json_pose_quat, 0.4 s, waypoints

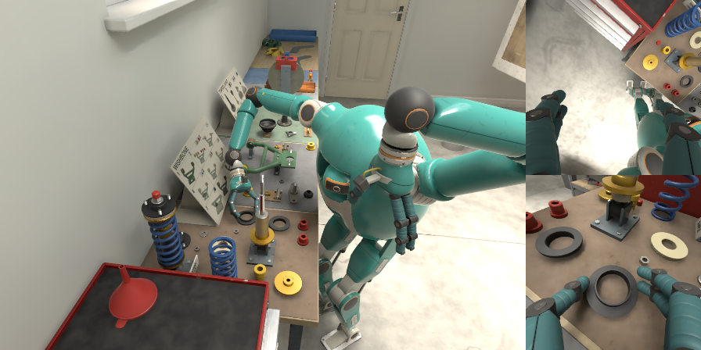R 378 -199 29, 11 78 -62, 99 -2 15, 66, tips 0 -42 146, 12 41 146, -12 41 146. L 328 362 449, 0 0 -100, 0 -100 0, 126, tips 0 75 145, 12 -74 147, -12 -74 147. Base. Camera 741 686 895, -36 -73 -58, -90 44 0
{"right": {"position": [0.378, -0.199, 0.029], "rotation": [0.254, -0.618, -0.654, -0.356], "gripper": 0.066, "thumb": [0.000, -0.042, 0.146], "index": [0.012, 0.041, 0.146], "middle": [-0.012, 0.041, 0.146]}, "left": {"position": [0.328, 0.362, 0.449], "rotation": [0.000, 1.000, 0.000, 0.000], "gripper": 0.126, "thumb": [0.000, 0.075, 0.145], "index": [0.012, -0.074, 0.147], "middle": [-0.012, -0.074, 0.147]}, "base": [0.000, 0.000, 0.000]}

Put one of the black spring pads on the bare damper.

{"right": {"position": [0.377, -0.198, 0.024], "rotation": [0.253, -0.618, -0.654, -0.356], "gripper": 0.063, "thumb": [0.000, -0.041, 0.146], "index": [0.012, 0.041, 0.147], "middle": [-0.012, 0.032, 0.146]}}
